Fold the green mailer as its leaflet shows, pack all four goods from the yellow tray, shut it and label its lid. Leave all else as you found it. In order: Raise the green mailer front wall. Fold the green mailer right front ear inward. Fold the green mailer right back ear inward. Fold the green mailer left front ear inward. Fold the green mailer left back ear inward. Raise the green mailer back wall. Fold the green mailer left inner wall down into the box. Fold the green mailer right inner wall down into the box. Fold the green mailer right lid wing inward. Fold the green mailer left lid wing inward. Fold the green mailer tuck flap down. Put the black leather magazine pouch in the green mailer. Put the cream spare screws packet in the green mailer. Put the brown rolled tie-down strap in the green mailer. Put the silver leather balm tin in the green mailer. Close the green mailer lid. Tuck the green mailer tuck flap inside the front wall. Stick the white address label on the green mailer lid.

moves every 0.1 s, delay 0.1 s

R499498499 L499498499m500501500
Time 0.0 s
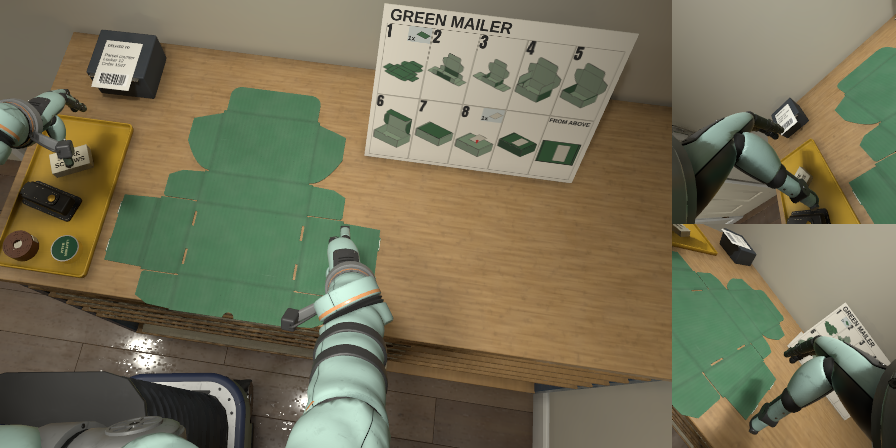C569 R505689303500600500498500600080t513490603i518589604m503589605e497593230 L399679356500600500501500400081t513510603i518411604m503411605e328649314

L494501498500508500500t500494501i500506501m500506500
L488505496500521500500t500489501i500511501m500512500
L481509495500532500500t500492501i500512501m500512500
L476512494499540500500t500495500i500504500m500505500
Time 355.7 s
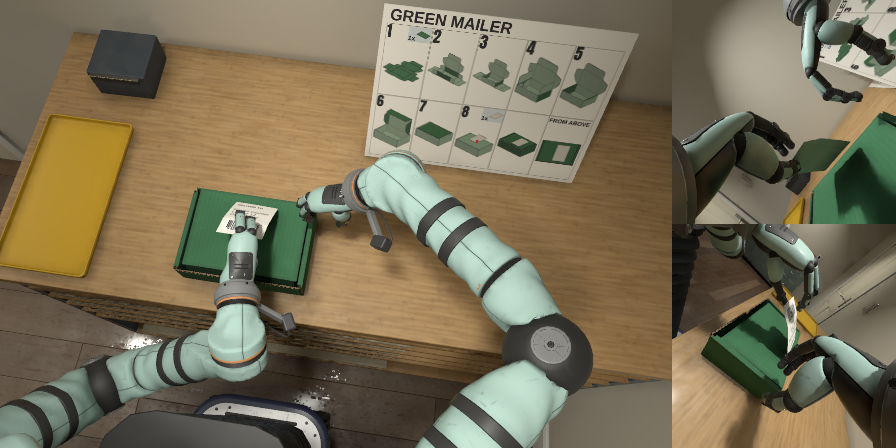C569 R499702329499600500402498522036t513514605i517564605m504563605e560641266 L468694320477571567490566426015t513474604i520447605m506447606e411714263

L501499499t500501500e501497504
Lt500501501e500499502
hold
Lt501500501
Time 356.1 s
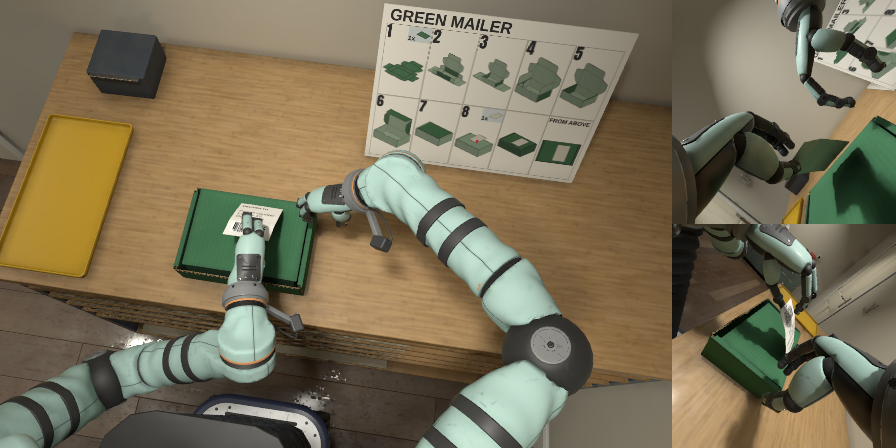C569 R499702329499600500402498522036t513514605i517564605m504563605e560641266 L469694320478571567490566426016t512475605i520447605m506447606e411714264

hold
hold
hold
R498498499 L499499499500499500500
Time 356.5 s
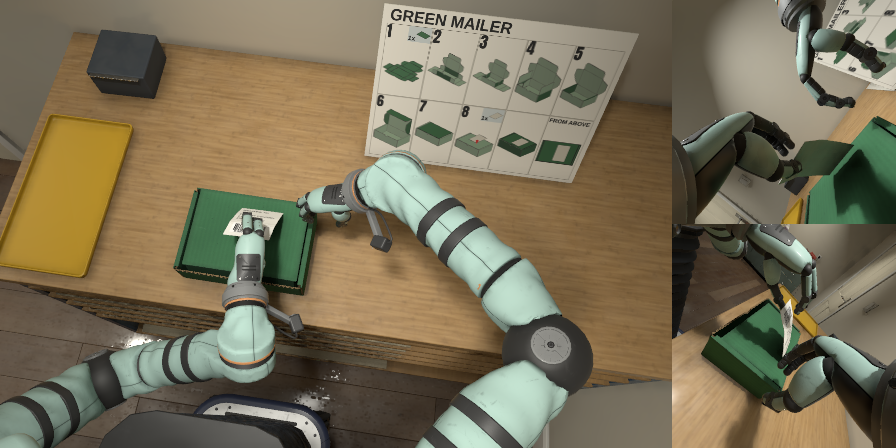C569 R499702329498600500402498522036t513514605i517564605m504563605e560641266 L469694320478571567490566426015t513475605i520447605m506447606e411714264

hold
hold
Lt499499499
L498499500500501500500
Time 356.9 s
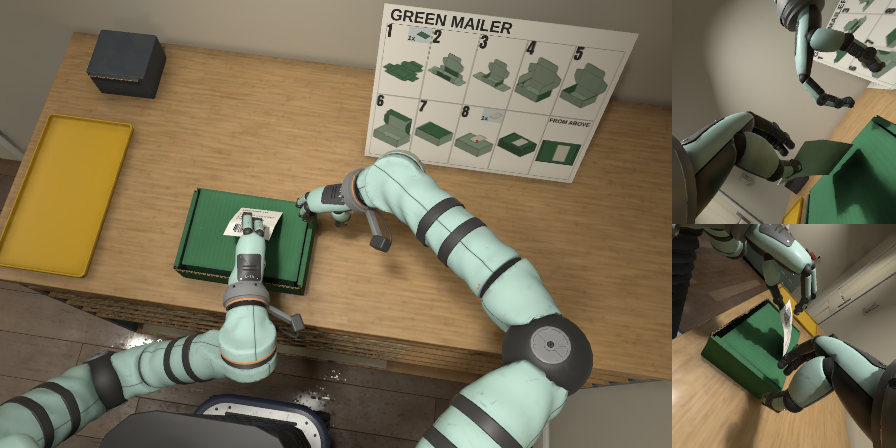C569 R499702329498600500402498522036t513514605i517564605m504563605e560641266 L469694320477571566491566426015t513475605i520447605m506447606e412714264

L498502502502503501500e491498509
L499505502503504501500
L498509496505502500500e486499508
L497512489506501499500t500501500e486502503
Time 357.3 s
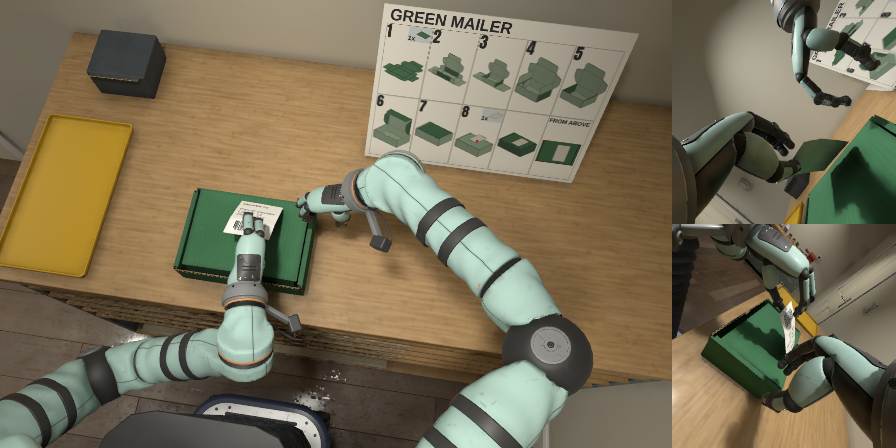C569 R499702329499600500402498522036t513514605i517564605m504563605e560641266 L469696321479569569487569428014t512474604i520447605m506447606e407713267

L497515487506500499500
L497516487506500499500
L498516489506500499500
L498516492505500499500
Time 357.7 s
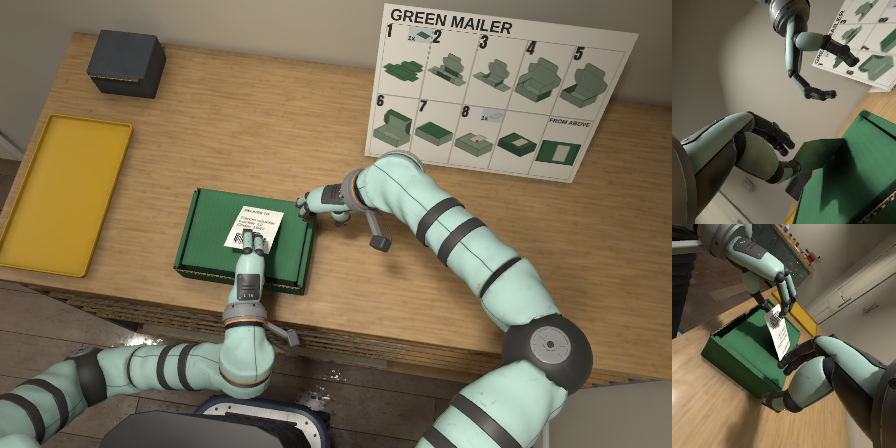C569 R499702328498600500402498522036t513514605i517564605m504563605e560641266 L468703316480562576488576436015t512475604i520447605m506447606e402716264

L498515494t500500501
L498512495t501500501
L498510497499500500500
L498508498498500500500
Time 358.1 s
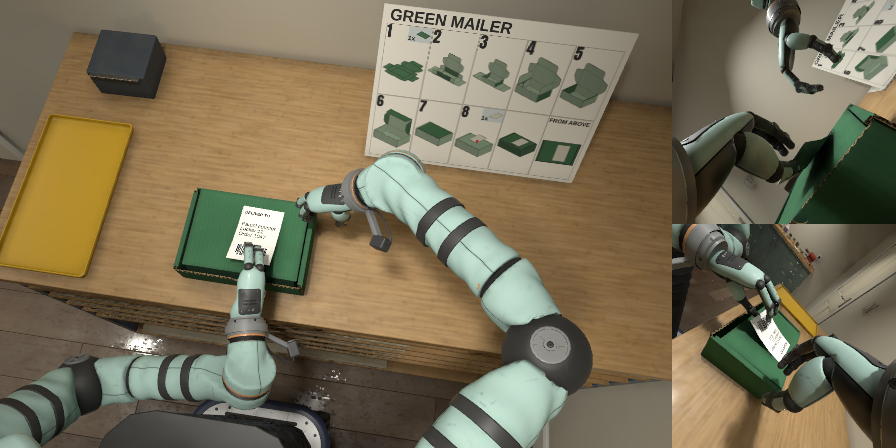C569 R499702329499600500402498522036t513514605i517564605m504563605e560641266 L468710314481560578489578438015t513475605i520447605m506447606e400718262

L499505499497500500500
L499502499
L499500499499500500500
L499500499e500498504
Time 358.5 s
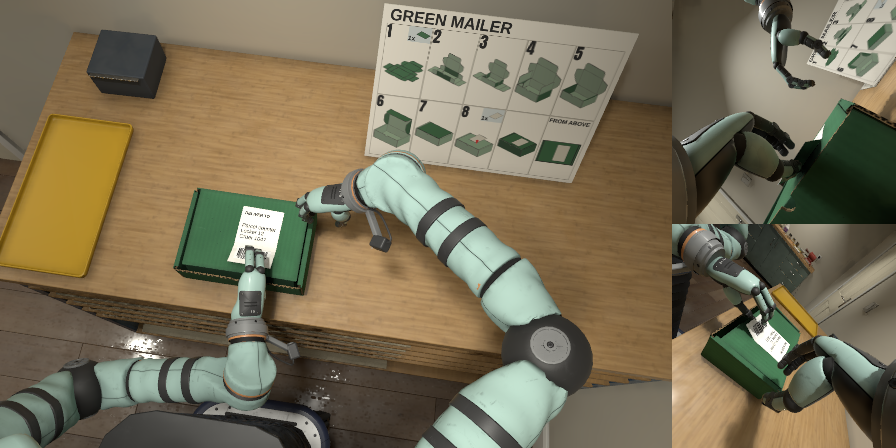C569 R499702329499600500402498522036t513514605i517564605m504563605e560641266 L468713313480562576488576435015t513475605i520447605m506447606e400718261

Lt500499499
hold
hold
hold
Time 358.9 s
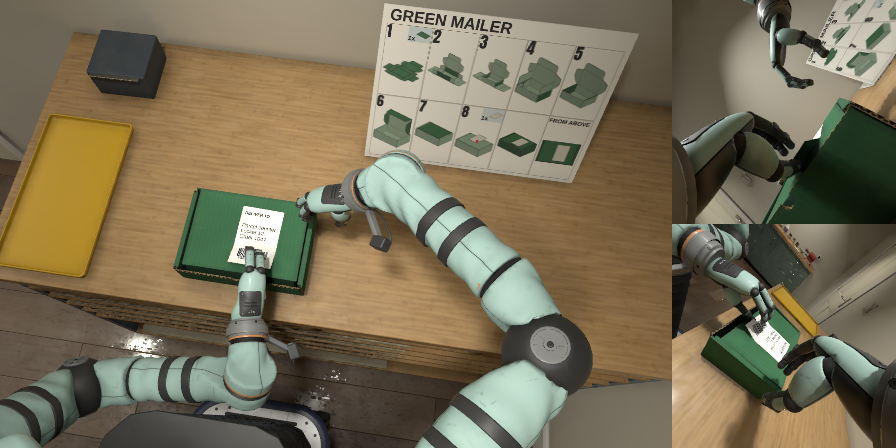C569 R499702329499600500402498522036t513514605i517564605m504563605e560641266 L468713313480562576488575435015t513474604i520447605m506447606e400718262

hold
hold
hold
hold
hold
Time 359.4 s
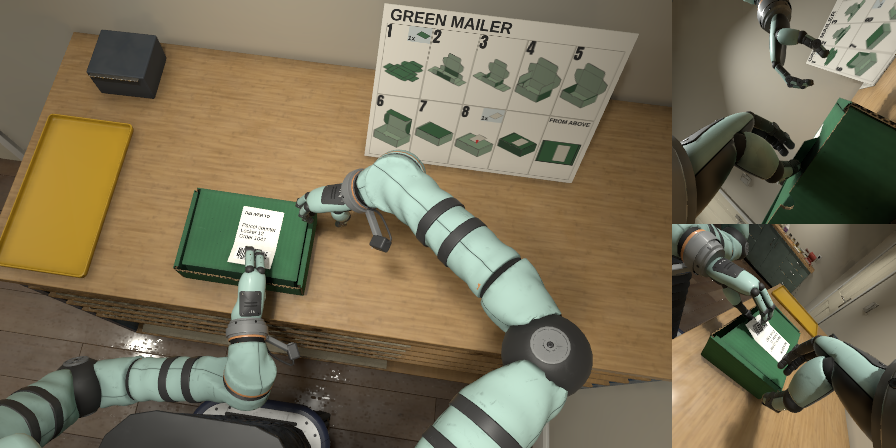C569 R499702329499600500402498522036t513514605i517564605m504563605e560641266 L468713313480562576488575435015t513474604i520447605m506447606e400718262

hold
Lt500501500
hold
hold
hold
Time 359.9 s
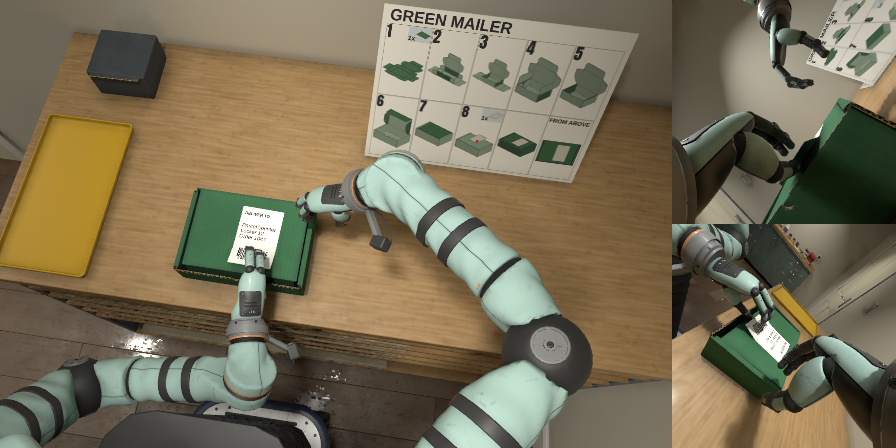C569 R499702329499600500402498522036t513514605i517564605m504563605e560641266 L468713313480562576488575435015t513475604i520447605m506447606e400718262

Lt500500501
hold
hold
hold
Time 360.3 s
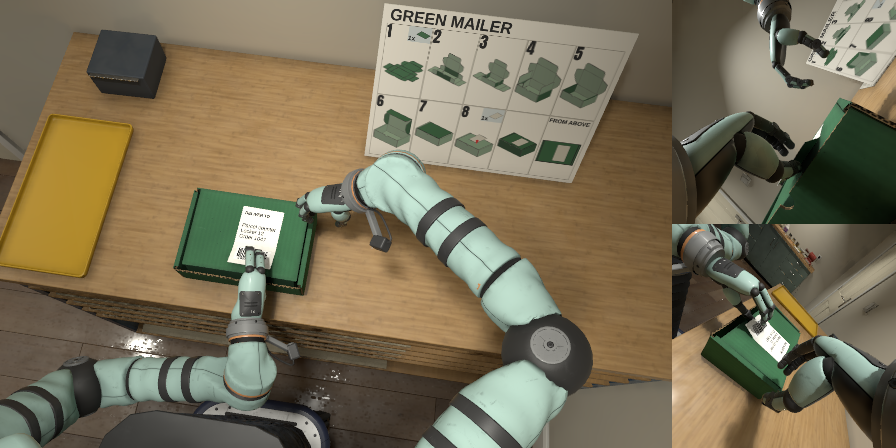C569 R499702329498600500402498522036t513514605i517564605m504563605e560641266 L468713313480562576488575435015t513475605i520447605m506447606e400718262

Lt500499500
hold
hold
hold
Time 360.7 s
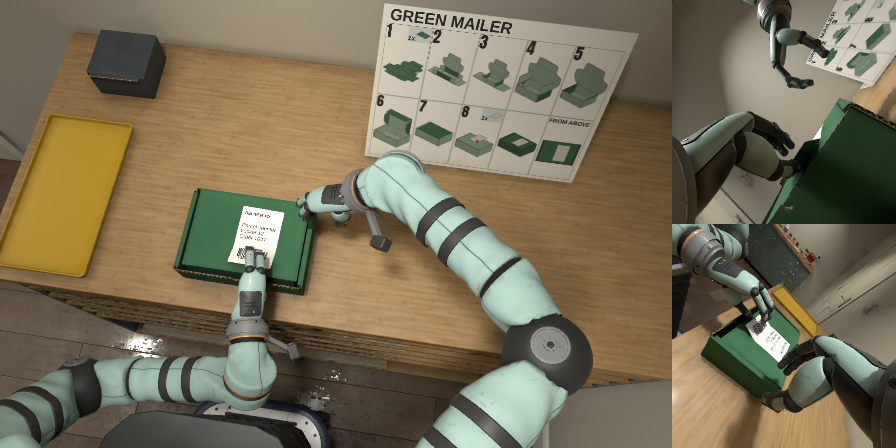C569 R499702329499600500402498522036t513514605i517564605m504563605e560641266 L468713313480562576488575435015t513474605i520447605m506447606e400718262

Lt500500499
hold
hold
hold
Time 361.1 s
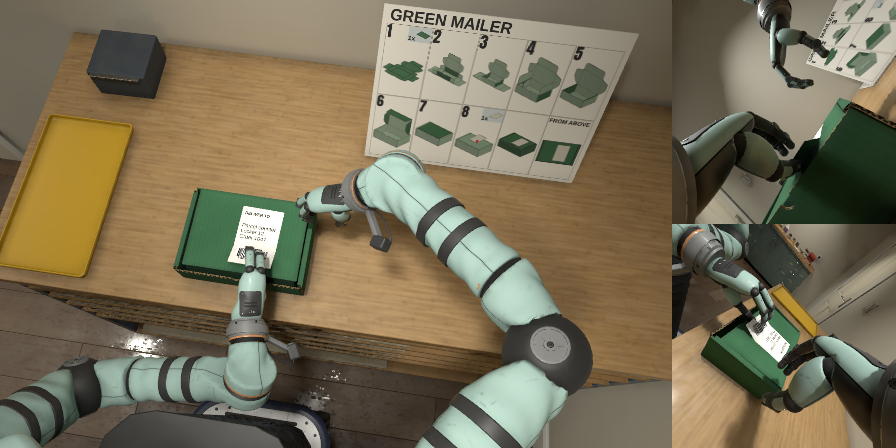C569 R499702329499600500402498522036t513514605i517564605m504563605e560641266 L468713313480562576488575435015t513474604i520447605m506447606e400718262

hold
Lt500501500
hold
hold
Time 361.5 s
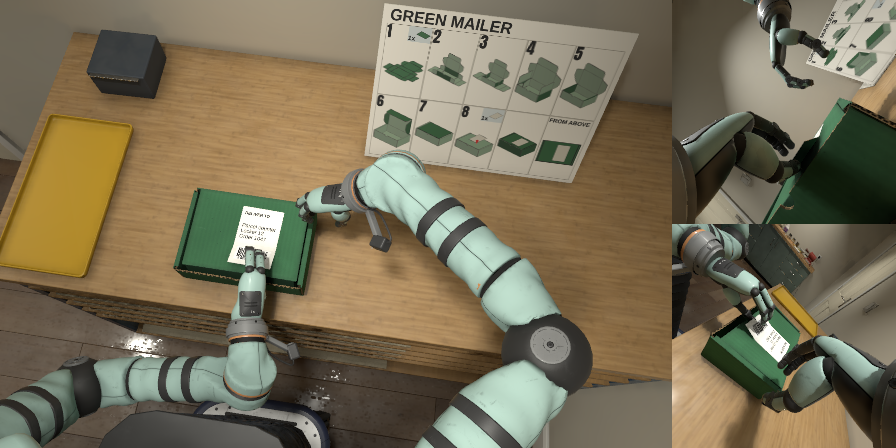C569 R499702329499600500402498522036t513514605i517564605m504563605e560641266 L468713313480562576488575435015t513475604i520447605m506447606e400718262

hold
hold
hold
hold
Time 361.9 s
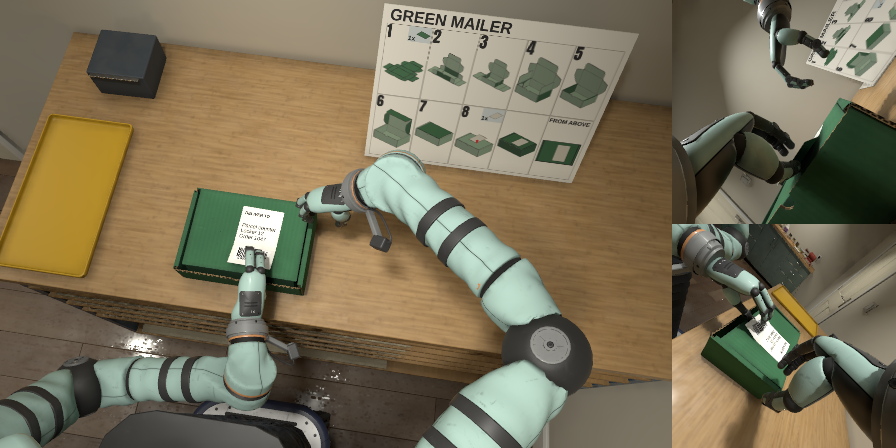C569 R499702329499600500402498522036t513514605i517564605m504563605e560641266 L468713313480562576488575435016t513475604i520447605m506447606e400718262

hold
Lt500499500
Lt500499501
hold
hold
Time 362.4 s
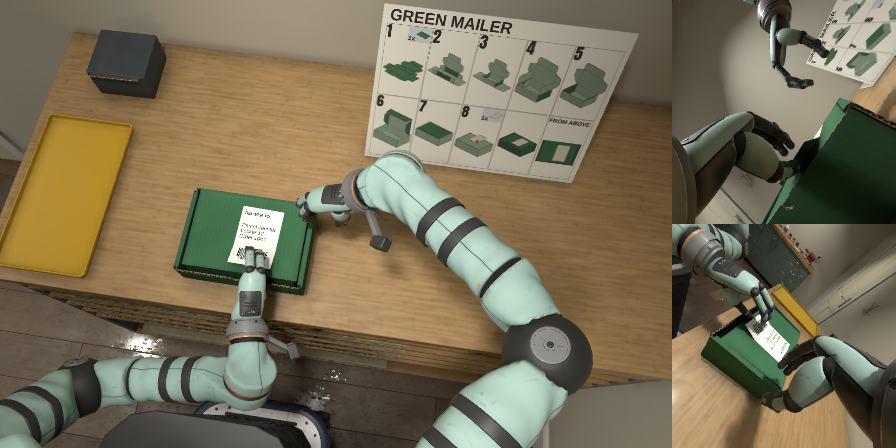C569 R499702329498600500402498522036t513514605i517564605m504563605e560641266 L468713313480562576488575435015t513474605i520447605m506447606e400718262

hold
hold
hold
hold
hold
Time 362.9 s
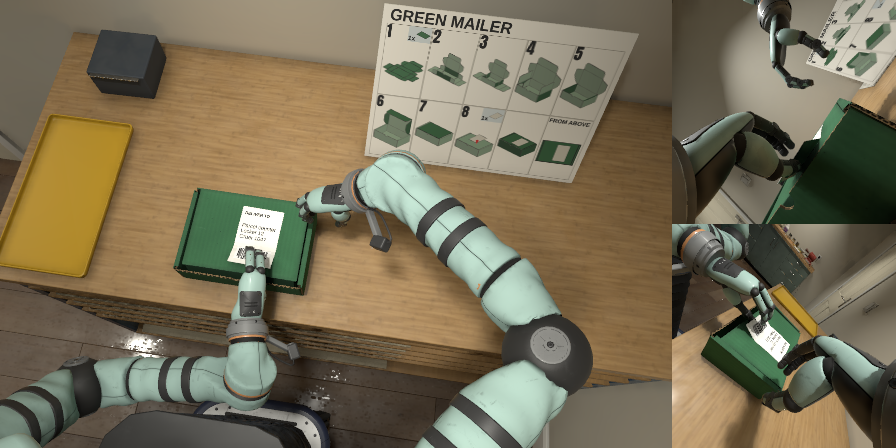C569 R499702329498600500402498522036t513514605i517564605m504563605e560641266 L468713313480562576488575435015t513474605i520447605m506447606e400718262

Lt500501499
R498499499
R488500501
R475502504
R464505507500499500500
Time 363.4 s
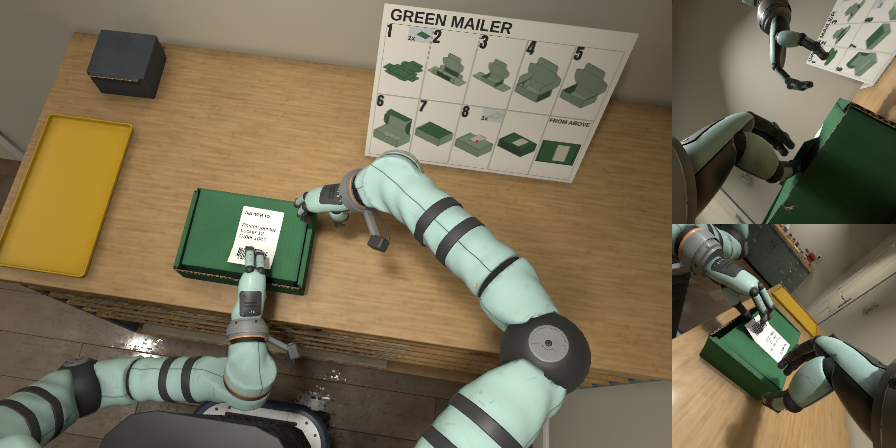C569 R494703330499600500402499522036t513514605i517564605m504563605e557642269 L468713313480562576488575435015t512475604i520447605m506447606e400718262

R456506509e471502523
R454507510501499499500
R456508509501498499500
R467515505
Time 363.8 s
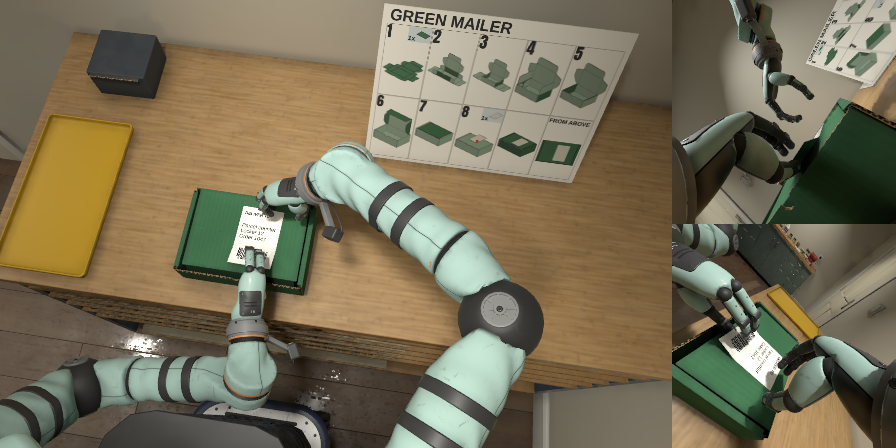C569 R477706334499600500402499520036t513514605i517564605m504563605e543644279 L468713313480562576489575435015t513475604i520447605m506447606e400718261

R482523502
R493521500
R498513499
R499507499 Lt500499500
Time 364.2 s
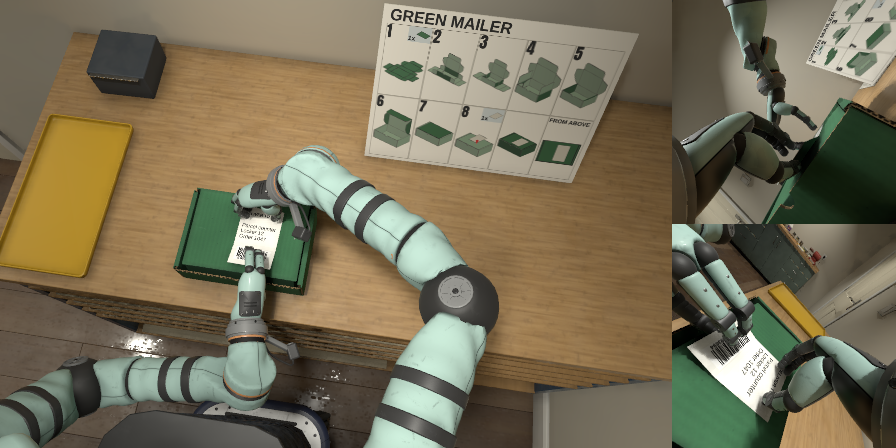C569 R470715335499600500402499519037t513514605i517564605m504563605e539649281 L468713313480562576488575435015t513475604i520447605m506447606e400718261

R499507499 Lt500499501
R500507499m500501500
Rt500502500
R500501497t500503500
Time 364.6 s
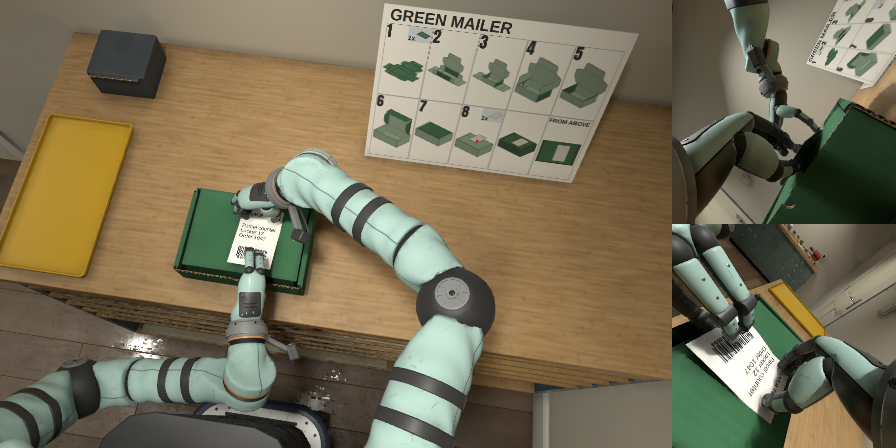C569 R470715335500600501402500520037t513514604i517564605m504563605e539649281 L468713313480562576488575435014t513474605i520447605m506447606e400718262

R499495493
R498493485e508490496 Lt500501500
R496495476t501500500e510488495
R497501479e507495496
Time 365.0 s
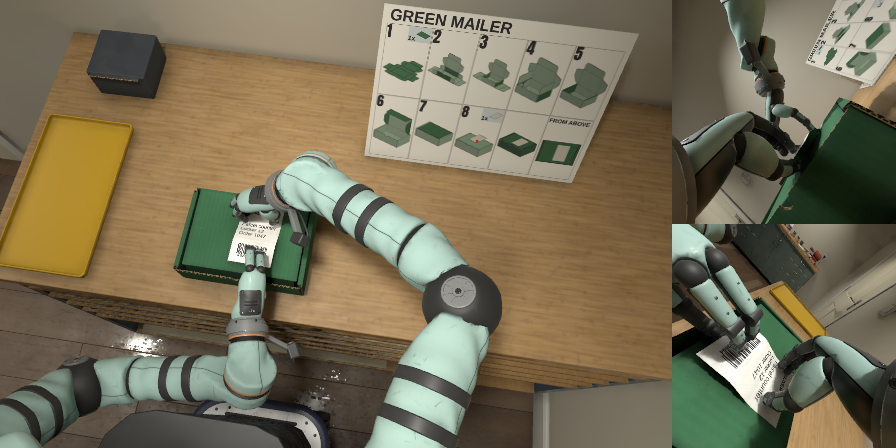C569 R469714331499600501402499519035t512516604i517564605m504564605e542645280 L468713314480562576488575435015t513474605i520447605m506447606e400718262

R498506487
R498508494 Lt500500499
R499508498
R500508499
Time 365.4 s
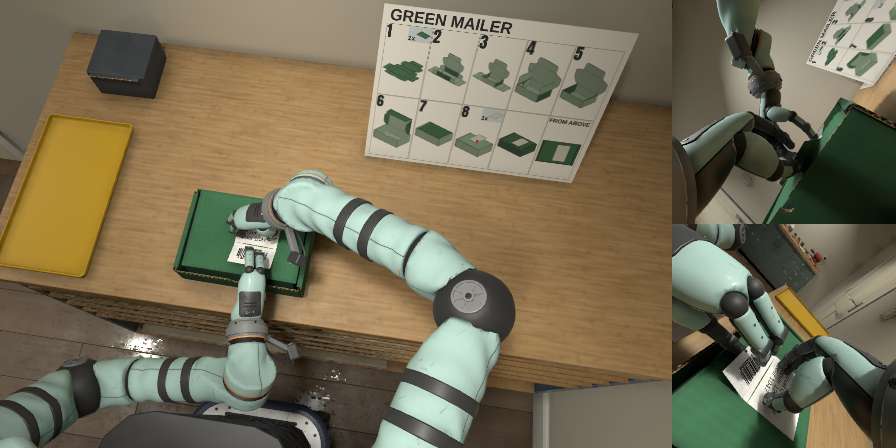C569 R469715326499600501402499520036t512515604i517564605m504563605e542645279 L468713313480562576488575435015t513475605i520447605m506447606e400718262

R500508499
L500498500
hold
Rt502501501
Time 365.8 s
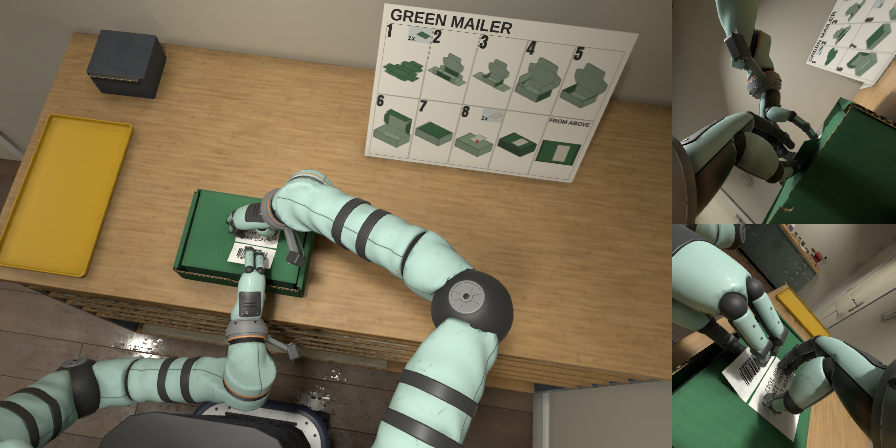C569 R469715326500600501402500519036t512514604i517564605m504563605e542645279 L468713313480562576488575435015t513475604i520447605m506447606e400718262

L499499499
Rm500501501 L499498497
L499498496
Rt502501500 L499498495t499500500
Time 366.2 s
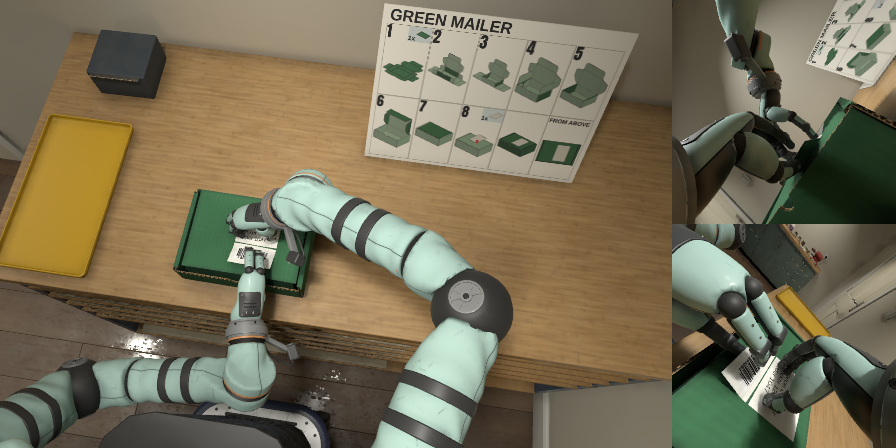C569 R468715327500600501402500519036t512514605i517564605m504563605e542645279 L467713313480562576488575435015t514475604i520447605m506447606e400718261

L499497493
Rt503502500 L499497494
L499498497
L499499498
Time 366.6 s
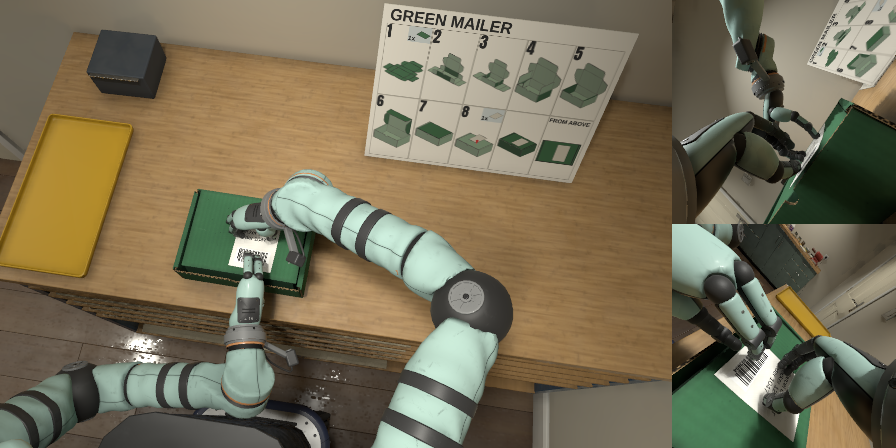C569 R469715326500600501402500519036t512514604i517564605m504563605e542645279 L467712310480562576488575435015t513475604i520447605m506447606e400719260

Rm499502502
hold
hold
Rt504503501
hold
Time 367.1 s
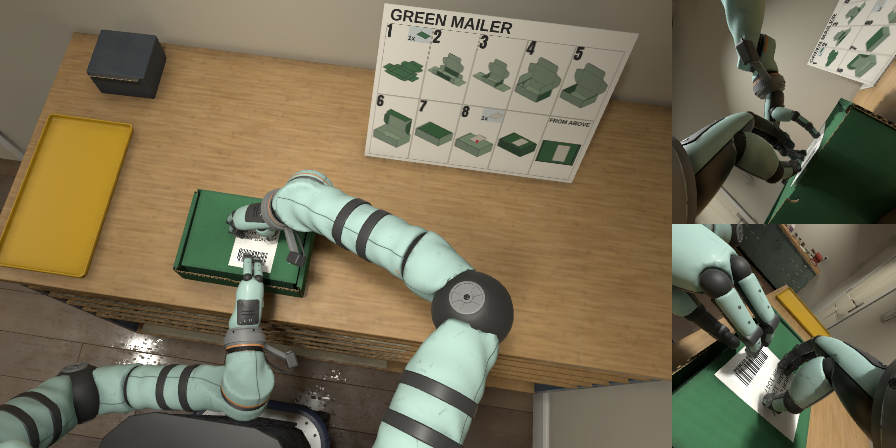C569 R469715326499600501402499519036t512515605i517564605m503563605e542646279 L467712310480562576488575435015t513475604i520447605m506447606e400719260

L500499501
hold
Rt505503500m500503501 L499500501
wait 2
R500506499 L493485497499501500500
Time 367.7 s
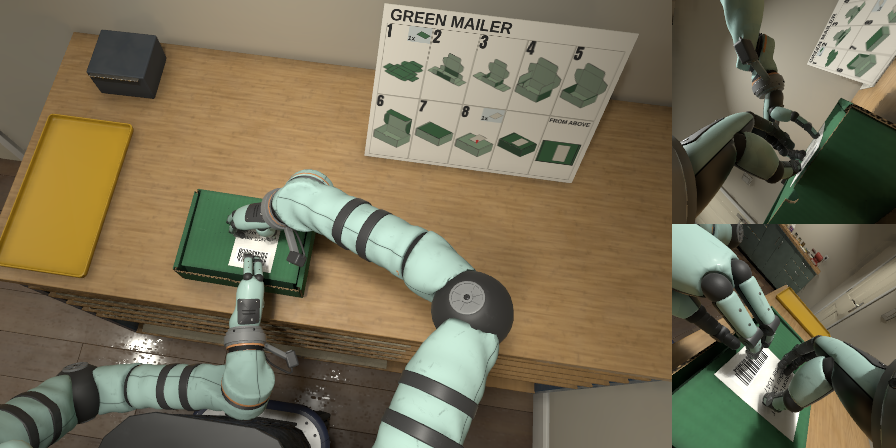C569 R469715326500600501402499519036t512515605i517564605m503563605e542645279 L467712310480562576488575435015t513475604i520447605m506447606e400719260

R500503498499500500500 L484471496498502500500
R499499497t505502500 L471468503495505498500e476498510
R498495495 L459470511491509497500e462496515
R497493490500500499500t499499500 L453473515490511496500e454493513
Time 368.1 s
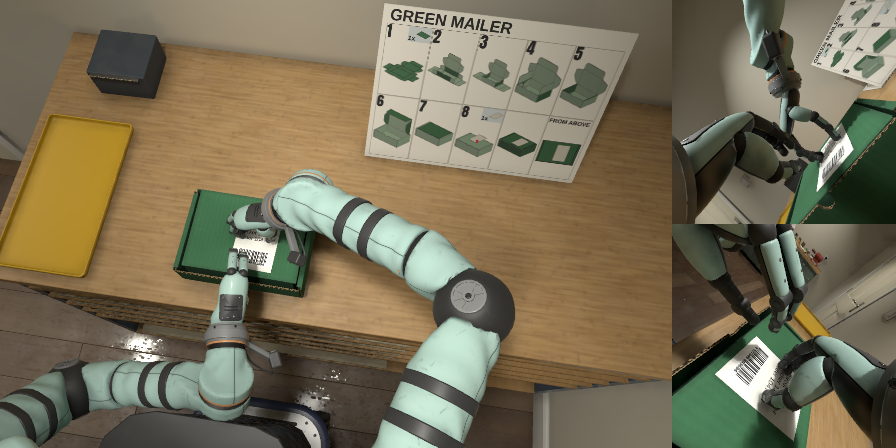C569 R469715326499600500402499519035t516517605i517564605m503565606e543644279 L458702311486567573485571431015t513475604i520447605m506447606e389718264

R496494484500500498500t497498500m500499499 L451477516489511496500e449490509
R496497480t496498500m500498499 L449484515489511496500e442485504
R497501480 L448492514489511496500e433479499
R498506486 L448496515489512496500e427470495
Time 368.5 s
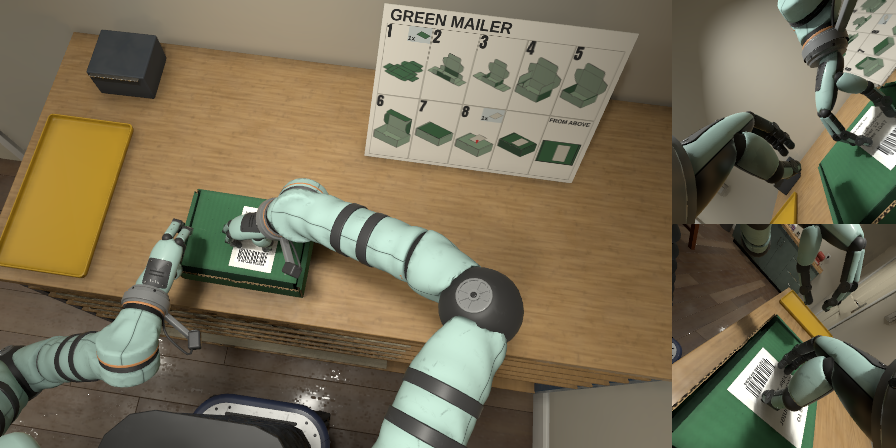C569 R467714319501600500402501519036t514516605i517564605m503564606e544640278 L437694318503579561476560423015t513475604i520447605m506447606e363711266

R499509493 L449496515489512496500e425460489
R499508497 L455497513490510496500e435457485
R500508498 L464497511492508497500
Rm501501501 L480497506
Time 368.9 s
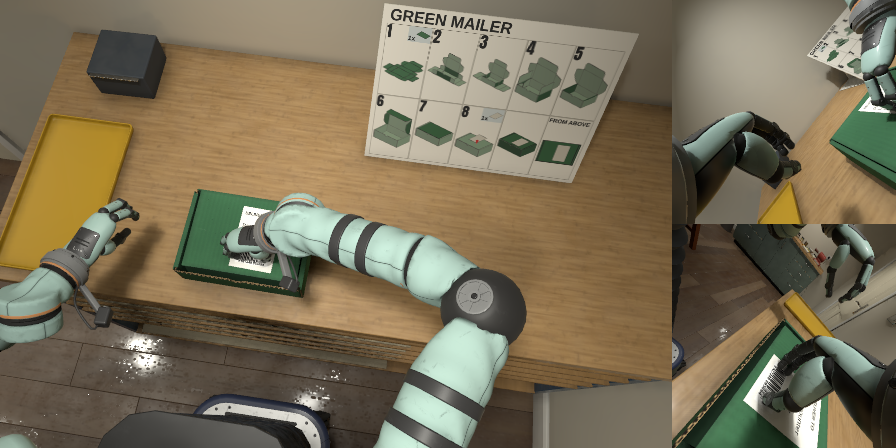C569 R466716317501600501402501519036t512514605i517563605m503562605e544640278 L416693324517587546466549420015t513475604i520447605m506447606e335694260

R502508498 L494498502499501499500
Ri501501501m501502501
hold
Ri501502500
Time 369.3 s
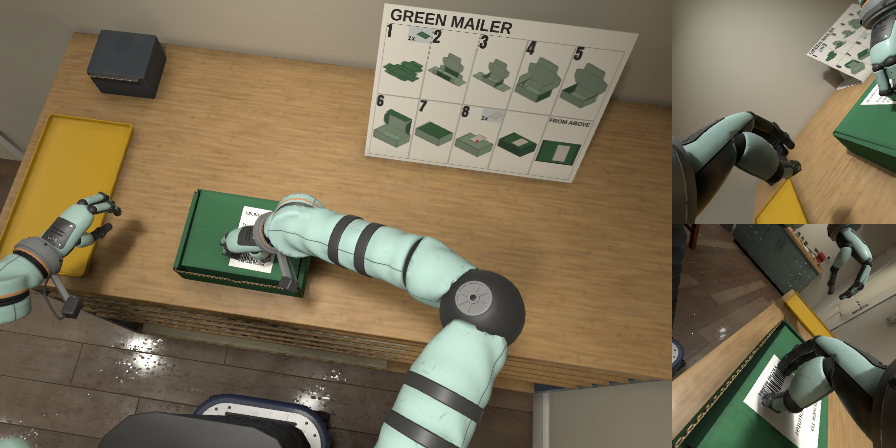C569 R467716317501600501402501519036t512514605i517563605m504563605e544641278 L413693325519588543464547420015t513475604i520447605m506447606e333692259

Rt501502499i501502500m500502501
Rm500503501 L501499499
Rt501502500 L502499499
Ri501502501m500503502
hold
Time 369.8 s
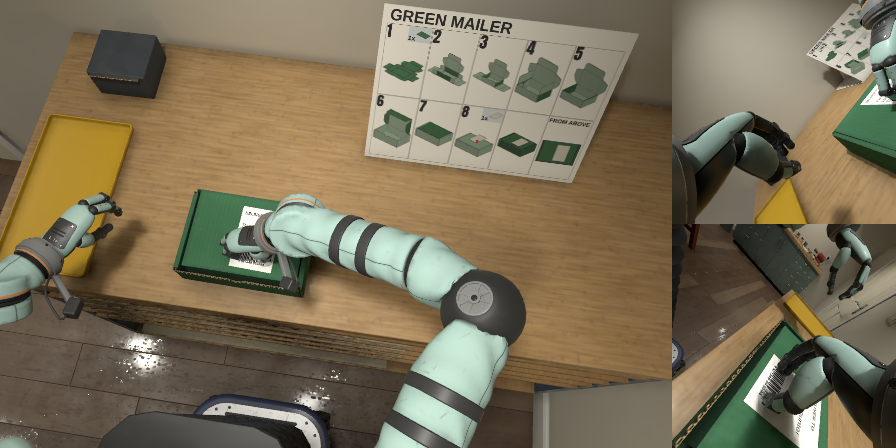C569 R467716317500600501402500519036t512514604i518563605m504563604e544641278 L413693325519588543464547420015t513475604i520447605m506447606e333692259

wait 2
R501504498m500503502
R501500498
R501496500
R501492504t500499500m501503502
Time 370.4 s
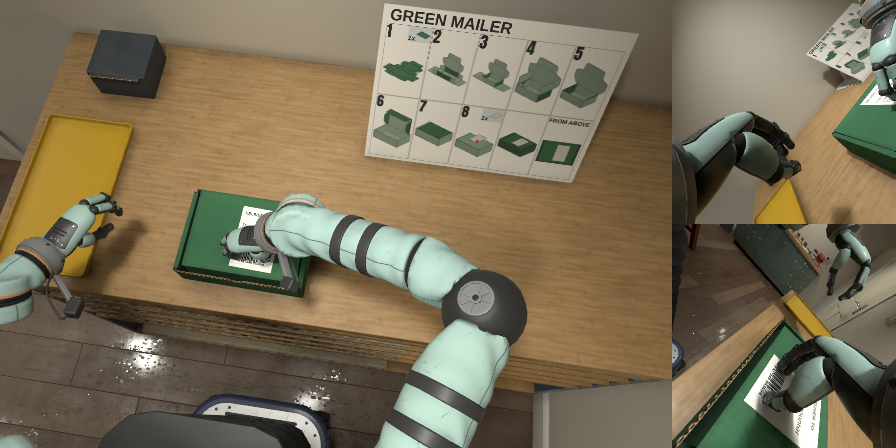C569 R467715317501600500402501519035t513516604i518565606m503564606e545640278 L413693325519588543464547419015t513475604i520447605m506447606e333692259

R503490518i499499499m500501500
R506491532m500499499
R507497537i499499500m500498499e487515508
R506502535m500498499e485515508
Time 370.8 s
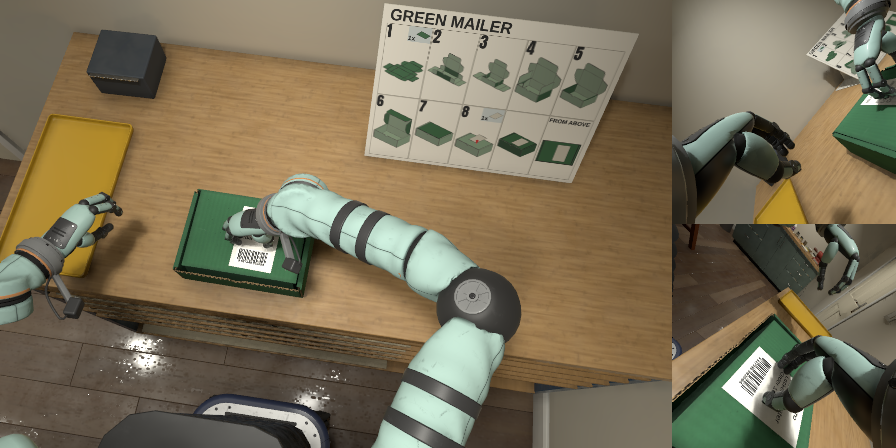C569 R469713329501600499402501519036t513515604i518564605m504565606e541644280 L413693325519588543464547419015t513475604i520447605m506447606e333692259

R504505522e488513506
R502507509
R500507501
R501506499501501501500
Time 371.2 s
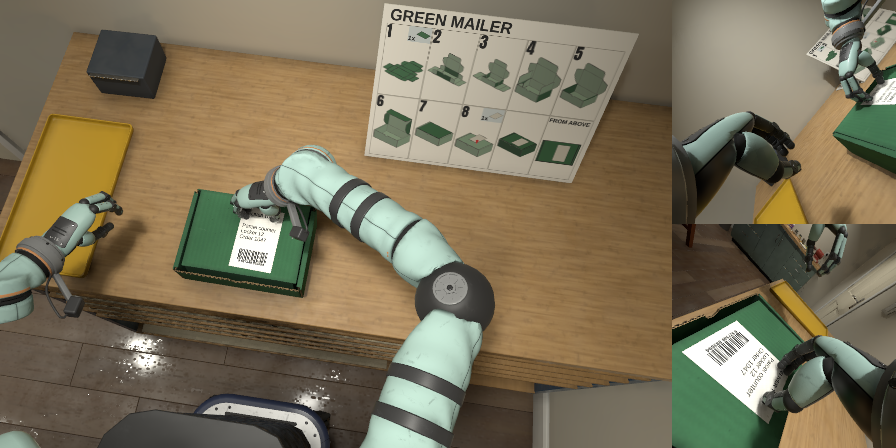C569 R470715336501600500402501519035t513515604i517563605m504563605e538648281 L413693325519588543464547420015t513475604i520447605m506447606e333692259

R501506499
Rm500502501
R501506499i501501500
hold
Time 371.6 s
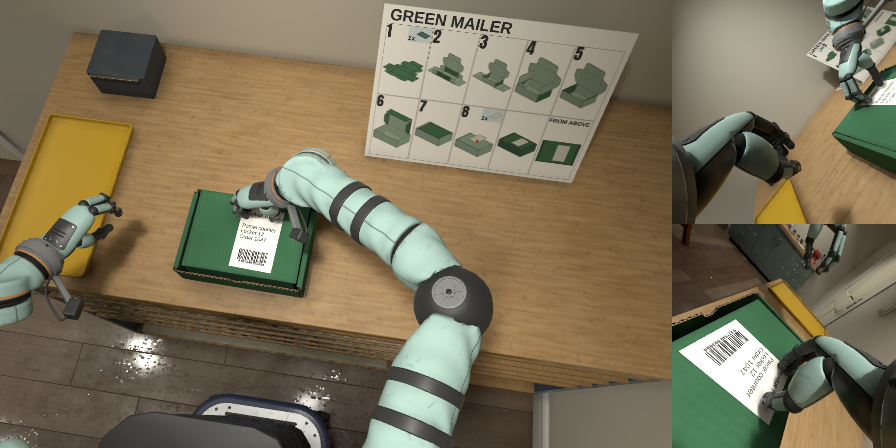C569 R470715336500600500402500520035t513515604i518563605m504562605e538649281 L413693325519588543464547420015t513475604i520447605m506447606e333692259

Rm499502501
Rt499500500m499503501
Rt499498500i500503500m499505501 Lt500503500i500497500m500497499
R502502499i500504500m499506501 Lt500509500i500491500m500491499
R502495499t499497500 Lt500514500i500486500m500486500
R501482499i500503500m500506501 Lt500517500i500483500m500483500
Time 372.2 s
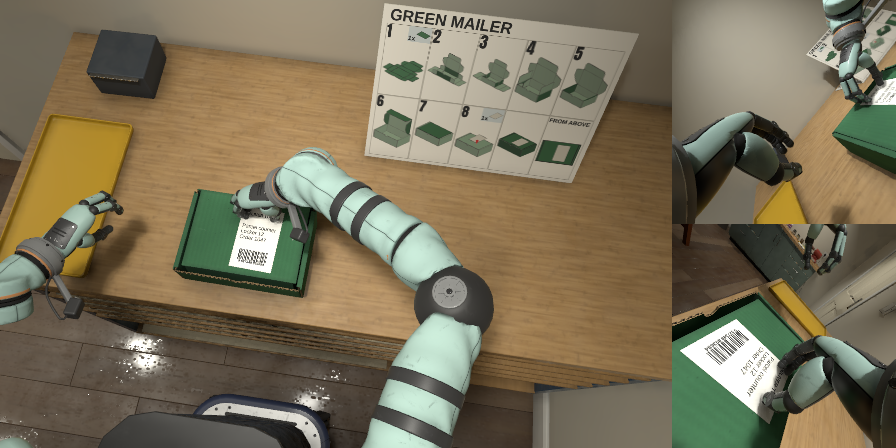C569 R470715336500600500402500520040t512514604i518566605m503567605e538648281 L413693325519588543464547419031t512482604i520439605m506439605e333692259

R503469497t500499500i500501500m500501500 Lt500518500i500482500m500482500
R514465491500503500500i500499500m501498500e515475491 Lt500515500i500486500m500486500
R527468485500506500500
R538477481500508501500
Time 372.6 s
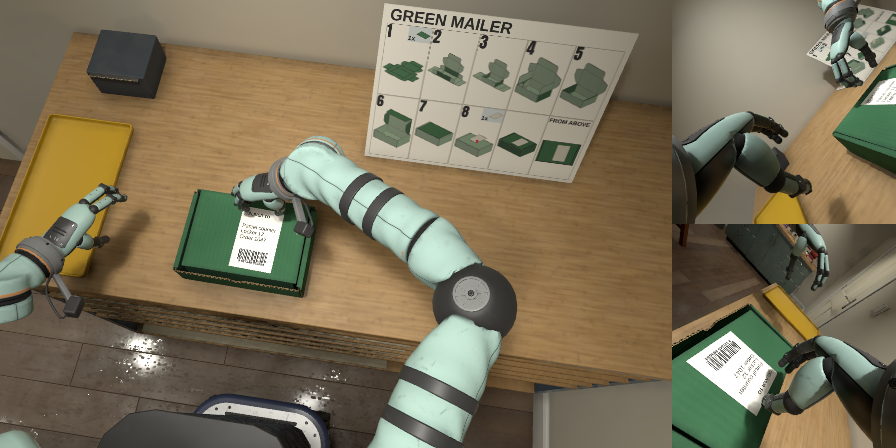C569 R478700332500600501403500526041t512512604i518566605m504566605e546638277 L413693325520588543464547420069t512501604i520420605m506420605e333692259

R544485479500510501500
R546489478500510501500e535486467
R545489478500510501500
R544488478499510501500
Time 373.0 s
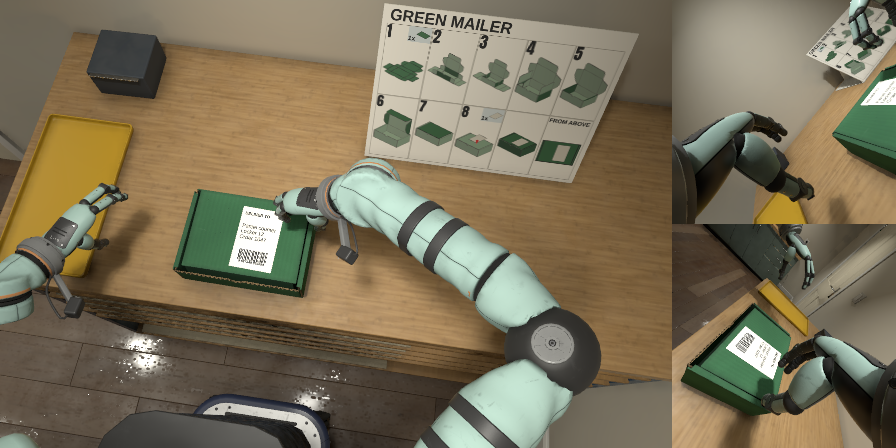C569 R498695322498600502409498541041t512513604i518566605m504566606e562632261 L413693325519588543464547420070t512502604i520420605m506420605e333692259

R544489478499510501500
R539490481500509501500
R532492484500507501500
R518496490
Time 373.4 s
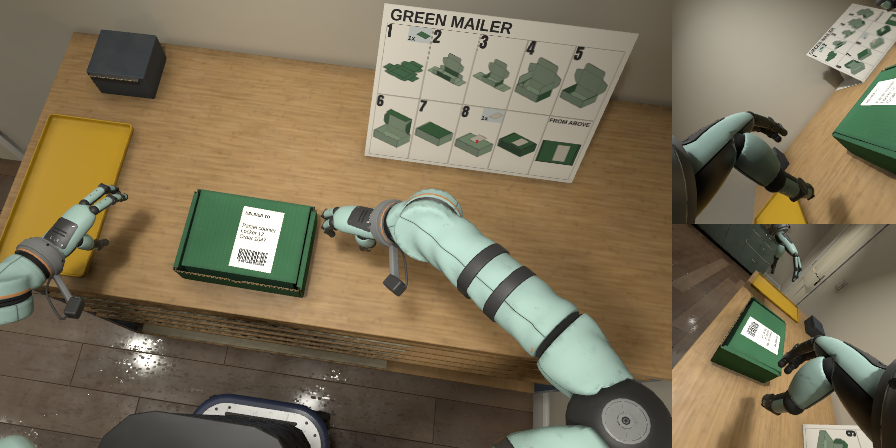C569 R512692315497600503414496551041t512513604i518566605m504566606e572629245 L413693325519588543464547420070t512502604i520420605m506420605e333692259

R505498497499501500500
R500499500
hold
hold
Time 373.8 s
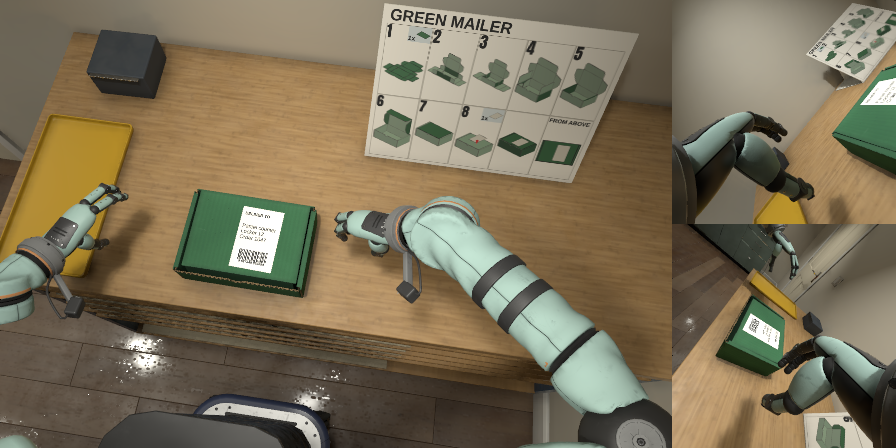C569 R514692315497600502415496552041t512513604i518566605m504566606e573629244 L413693325519588543464547419070t512502604i520420605m506420605e333692259

hold
R501498498 L500498498
L499498498
hold
hold
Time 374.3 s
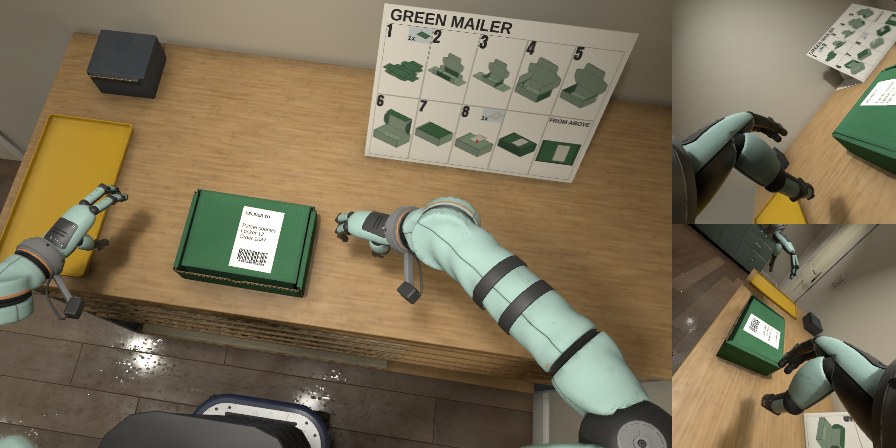C569 R514691314497600502415496552041t512513604i518566605m504566606e573629243 L413693325519588543464547420070t512502604i520420605m506420605e333692258

hold
hold
hold
hold
